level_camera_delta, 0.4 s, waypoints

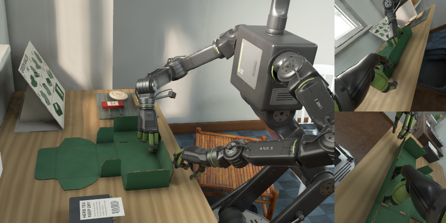R -13 718 1232, -3 99 11, 20 11 -97, 65, tips 15 7 124, 23 88 125, 7 87 125, -10 41 66, -21 39 59. L 112 689 1021, -32 92 21, 76 38 -53, 46, tips 15 -17 124, 23 -78 125, 6 -78 125, -10 -40 66, -21 -39 60. Base. Camera 739, 3 42 91, 100 -7 0

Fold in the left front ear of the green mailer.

R502515503505500500506t500500500i500511500m500501502r500500500l500500500 L481519496502490504501t500500500i500500500m500500500r500500500l500500500 B500500500
